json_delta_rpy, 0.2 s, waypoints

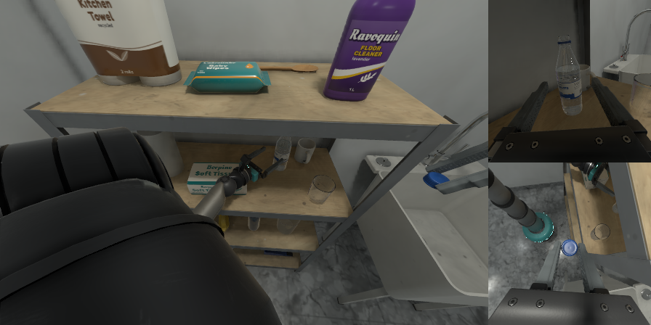R 438 -29 1255, -24 41 -88, 86 52 0, 31. L 457 347 1029, 100 3 -4, 3 -100 -2, 80. Head 49 46. Camera 63 60 1479, 46 52 -72, 75 -66 0

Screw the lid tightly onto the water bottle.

{"right": {"position": {"x": 0.1, "y": -0.2, "z": 0.0}, "grip": 0.30}, "left": {"position": {"x": 22.5, "y": 2.8, "z": -1.0}, "rotation": {"roll": 0.0, "pitch": 0.0, "yaw": 0.5}}}
